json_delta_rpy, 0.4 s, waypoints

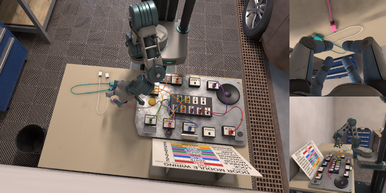R 446 -183 107, -10 -59 -80, 39 -76 51, 35, tips 0 -27 158, 27 0 158, 0 27 158, -27 0 158. Base. Camera 830 6 1074, -38 -3 -93, -11 99 1

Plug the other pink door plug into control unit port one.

{"arm": {"position": {"x": -4.1, "y": -15.4, "z": -70.5}, "rotation": {"roll": -3.3, "pitch": 8.5, "yaw": 7.2}, "thumb": {"thumb_x": 0.0, "thumb_y": -0.4, "thumb_z": 0.3}, "index": {"index_x": 0.4, "index_y": 0.0, "index_z": 0.1}, "middle": {"middle_x": 0.0, "middle_y": 0.3, "middle_z": 0.1}, "ring": {"ring_x": 0.7, "ring_y": 0.0, "ring_z": -0.3}}}
